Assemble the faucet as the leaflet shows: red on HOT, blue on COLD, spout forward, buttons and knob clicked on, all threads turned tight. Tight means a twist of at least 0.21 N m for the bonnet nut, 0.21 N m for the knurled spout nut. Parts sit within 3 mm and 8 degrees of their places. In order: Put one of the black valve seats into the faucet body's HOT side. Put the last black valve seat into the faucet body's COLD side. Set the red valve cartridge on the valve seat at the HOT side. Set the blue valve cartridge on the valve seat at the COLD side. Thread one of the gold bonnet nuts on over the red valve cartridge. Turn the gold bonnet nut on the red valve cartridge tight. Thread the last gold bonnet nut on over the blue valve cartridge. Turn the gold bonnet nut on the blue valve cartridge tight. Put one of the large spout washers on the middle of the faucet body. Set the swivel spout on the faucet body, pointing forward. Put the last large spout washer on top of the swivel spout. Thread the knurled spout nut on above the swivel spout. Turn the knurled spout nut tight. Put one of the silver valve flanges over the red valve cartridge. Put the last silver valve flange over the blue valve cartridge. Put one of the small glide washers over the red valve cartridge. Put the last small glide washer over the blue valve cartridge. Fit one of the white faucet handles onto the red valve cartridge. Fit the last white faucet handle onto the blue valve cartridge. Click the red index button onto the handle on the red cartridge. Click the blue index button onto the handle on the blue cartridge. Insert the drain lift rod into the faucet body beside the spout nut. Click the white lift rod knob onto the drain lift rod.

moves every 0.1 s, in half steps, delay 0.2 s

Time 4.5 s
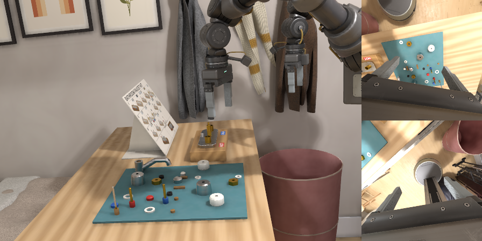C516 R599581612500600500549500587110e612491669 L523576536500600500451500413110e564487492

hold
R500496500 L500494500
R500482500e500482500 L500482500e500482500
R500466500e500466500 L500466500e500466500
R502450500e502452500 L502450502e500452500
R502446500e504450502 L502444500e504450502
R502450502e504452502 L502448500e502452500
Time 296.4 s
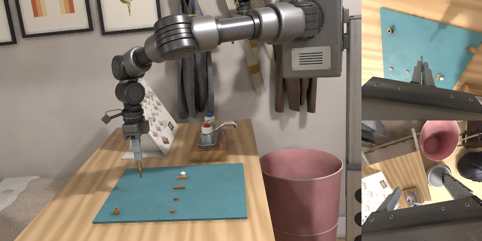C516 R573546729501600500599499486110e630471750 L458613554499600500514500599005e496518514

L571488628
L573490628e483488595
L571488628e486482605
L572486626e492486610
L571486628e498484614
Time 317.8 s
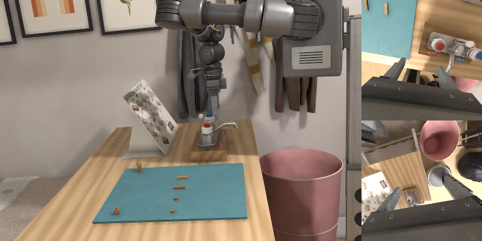C516 R574546729500600500599500486110e630471750 L525597615500600500514500599080e495502570

done
